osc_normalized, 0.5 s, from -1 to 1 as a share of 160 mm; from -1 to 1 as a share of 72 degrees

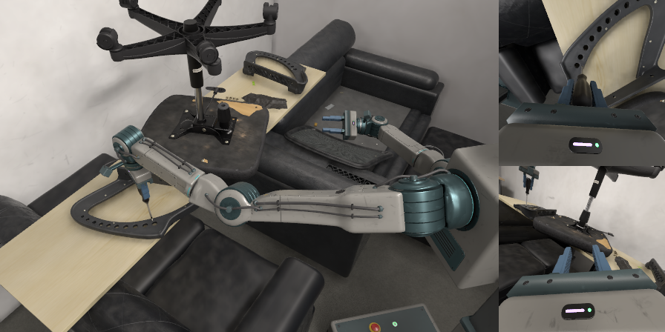R 763 158 917, 25 97 2, 86 -23 45, 40. L 487 862 969, 0 0 -100, 92 40 0, 30. Camera -366 684 1865, 70 -13 -70, -19 -98 0

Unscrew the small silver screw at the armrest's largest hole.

[0.000, 0.000, 0.000, 0.000, 0.000, 0.000, 0.27, 0.004, 0.006, 0.000, -0.004, -0.003, -0.833, 0.99]
